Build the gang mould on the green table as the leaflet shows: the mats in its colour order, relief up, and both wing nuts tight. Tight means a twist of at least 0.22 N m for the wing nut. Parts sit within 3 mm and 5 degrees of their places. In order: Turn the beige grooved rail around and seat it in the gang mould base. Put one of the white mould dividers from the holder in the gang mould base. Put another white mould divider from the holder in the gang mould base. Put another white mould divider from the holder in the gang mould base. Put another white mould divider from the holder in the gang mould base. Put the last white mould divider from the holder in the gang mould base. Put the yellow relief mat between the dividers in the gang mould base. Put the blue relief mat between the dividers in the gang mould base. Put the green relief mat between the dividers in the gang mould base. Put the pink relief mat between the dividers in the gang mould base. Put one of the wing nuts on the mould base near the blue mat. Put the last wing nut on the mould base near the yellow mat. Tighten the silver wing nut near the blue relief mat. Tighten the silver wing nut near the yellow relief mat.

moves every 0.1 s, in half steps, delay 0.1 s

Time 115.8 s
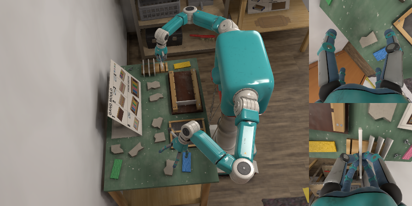C555 R473848576481598497414485548005t500491623i509500623m500510622r490500622e526807635 L488841402457589482496518598126t500573623i573500623m500427623r427500623e562801361

R555474415506448538500
R556478411510446535500
R556484405513442523500
R558494403515440508500
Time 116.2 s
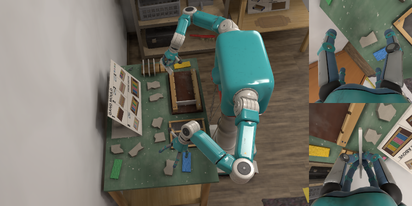C555 R485844557458590490409459510005t500491623i509500623m500510622r490500622e522809630 L488841402457589482496518598126t500573623i573500623m500427623r427500623e562801361

R556504405517442494500
R554512409522444481500
R551518414523446473500
R547520416523446469500
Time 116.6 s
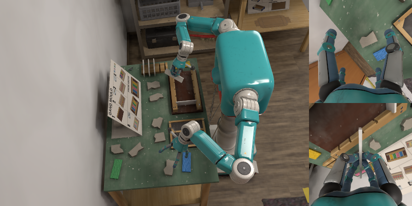C555 R497846537470594487412467465005t500491623i509500623m500510622r490500622e509809612 L488841402457589482496518598126t500573623i573500623m500427623r427500623e562801361

R542520425519452470500
R537518435513458472500i470499477m501474479r527499479
R529518451510468479500i470499477m501474479r527499479
R520518466506476485500i470499477m501473479r527499479
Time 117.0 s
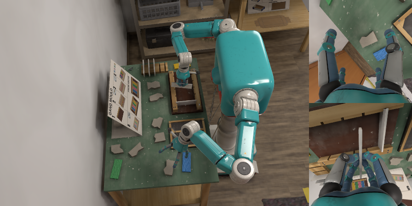C555 R506851521494600493425491434006t500491623i509500623m500510622r491500622e503811594 L488842402457589482496518598126t500573623i573500623m500427623r427500623e562801361

R514522480503486490500i470499477m501473479r527499479
R507526489500494496500i470499477m501473479r527499479
R504528496i470499477m501473479r527499479
R502526500i470498477m501473479r527498479
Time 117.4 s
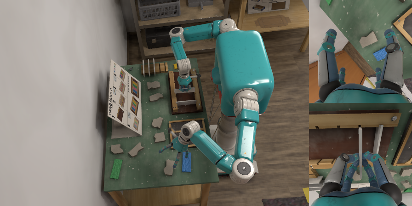C555 R508857517501600495431497428006t500491623i509500623m500510622r490500622e503814591 L488841402457589482496518598126t500573623i573500623m500427623r427500623e562801361

R502518500i470498477m501473479r527498479
R500508500500500500500i470498477m501473479r527498479
R502502500i470498477m501473479r527498479
R502500500i470498477m501473479r527498479
